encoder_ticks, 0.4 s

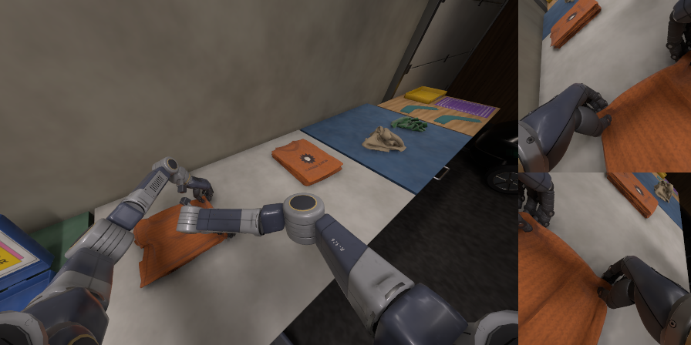R joints -26 70 -92 51 49 -91 129, 466 146 818, -3 14 -99, 70 -70 -12, 4, tips 17 42 122, 21 61 125, 4 61 125, -13 57 122, -28 57 109. L joints 31 64 -62 35 81 -71 -63, 622 254 818, -12 7 -99, -52 84 12, 4, tips 16 -42 121, 21 -61 126, 4 -61 125, -12 -57 123, -27 -57 109. Torso joints 582. Base. Head 0 42. Camera 116 1 1450, 74 0 -67, 0 -100 0
1755,2847,1004,2631,2601,1010,3514,4,17,42,122,21,61,125,4,61,125,-13,57,122,-28,57,109,2396,2772,1347,2448,2972,1237,1332,4,16,-42,121,21,-61,126,4,-61,125,-12,-57,123,-27,-57,109,582,0,0,2048,2048,2526

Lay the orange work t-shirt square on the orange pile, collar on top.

1747,2848,1004,2624,2602,1005,3512,0,18,60,114,20,46,120,4,53,122,-12,55,122,-28,57,109,2399,2771,1347,2451,2971,1234,1332,0,17,-58,114,20,-46,120,5,-55,123,-12,-55,122,-27,-57,109,582,0,0,2048,2048,2526
